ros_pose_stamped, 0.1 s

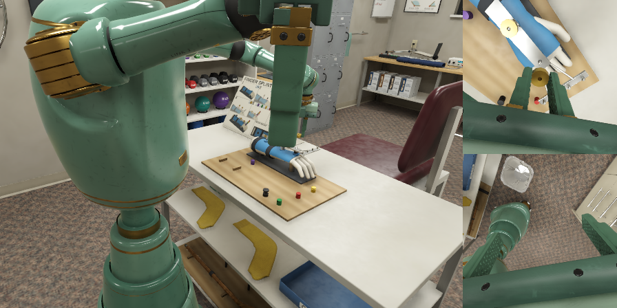R 397 -436 535, 0 0 -100, 0 -100 0, 110. L 454 438 183, 0 1 -100, 100 -7 0, 22. Base. Camera 397 -725 620, -15 89 -42, 98 18 3
right_pose: {position: {x: 0.3969, y: -0.4364, z: 0.5351}, orientation: {x: 1.000, y: 0.000, z: 0.002, w: 0.000}}
right_gripper: {position: 0.1100}
left_pose: {position: {x: 0.4542, y: 0.4380, z: 0.1835}, orientation: {x: -0.733, y: -0.681, z: -0.003, w: 0.001}}
left_gripper: {position: 0.0225}
base: {forward: 0.0000, left: 0.0000, turn_left: 0.000}

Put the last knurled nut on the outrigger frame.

left_pose: {position: {x: 0.4537, y: 0.4379, z: 0.1805}, orientation: {x: -0.733, y: -0.680, z: -0.003, w: 0.002}}
left_gripper: {position: 0.0136}
base: {forward: 0.0001, left: -0.0001, turn_left: 0.000}
